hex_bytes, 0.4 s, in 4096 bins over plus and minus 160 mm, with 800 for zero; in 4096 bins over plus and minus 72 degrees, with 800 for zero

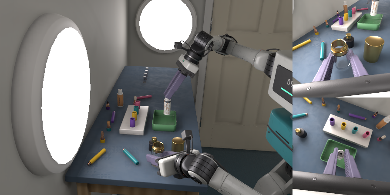R 100 453 1078, -50 87 -6, -13 0 99, 19. L 46 564 798, -42 42 80, 89 0 46, 43. Base. Camera 590, 1 40 92, 100 -2 0

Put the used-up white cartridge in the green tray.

757804930800800800E43800800800800800800BD1800800800
